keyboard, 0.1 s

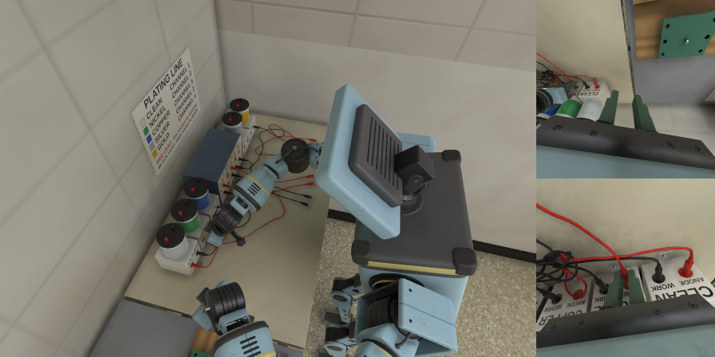R -206 1057 583, -41 91 11, -27 -1 -96, 11. L -160 888 287, -35 90 25, -58 0 -82, 26. Base. Camera 1109, 1 77 64, 100 -1 0

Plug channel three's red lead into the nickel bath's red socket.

R> a3 x10
